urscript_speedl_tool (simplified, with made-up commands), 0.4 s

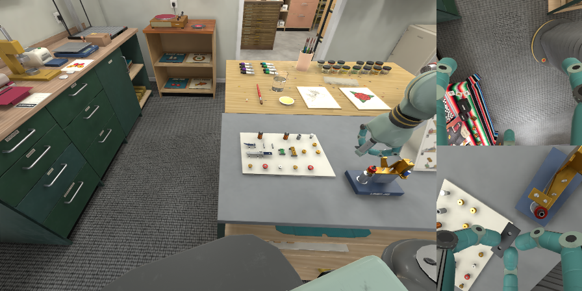R 451 419 394, 5 97 22, -2 22 -97, 15, tips 0 -21 133, 13 9 130, -8 7 130. L -519 168 78, 0 100 0, 95 0 31, 142, tips 0 82 147, 71 -41 147, -71 -41 147. Base. Head -18 45. Camera 566, 0 71 71, 100 0 0

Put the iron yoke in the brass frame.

right: speedl(in_tool([0.192, 0.096, -0.017, 0.18, 0.05, -0.01]), a=5)
right: rq_move(254)
right: set_thumb([0.000, 0.000, 0.000])
right: set_index([0.000, 0.000, 0.000])
right: set_middle([0.000, 0.000, 0.000])
left: speedl(in_tool([0.000, 0.000, 0.000, 0.00, 0.00, 0.00]), a=5)
left: rq_move(0)
left: set_thumb([0.000, 0.000, 0.000])
left: set_index([0.000, 0.000, 0.000])
left: set_middle([0.000, 0.000, 0.000])
set_base([0.000, 0.000, 0.000])
set_head([0.00, 0.00])
